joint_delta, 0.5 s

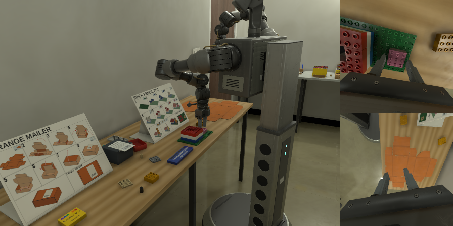R joints 137 35 -114 126 -72 33 57, 419 -238 399, 0 0 -100, 86 51 0, 40. L joints 80 5 -119 125 -71 -25 42, 305 89 44, 0 0 -100, 24 -97 0, 55. Torso joints 762. Base. Camera -629 1229 633, 69 -64 -32, -69 -73 -3

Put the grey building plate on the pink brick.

R500500500500500500501500 L586656511598505543367500 B500500500
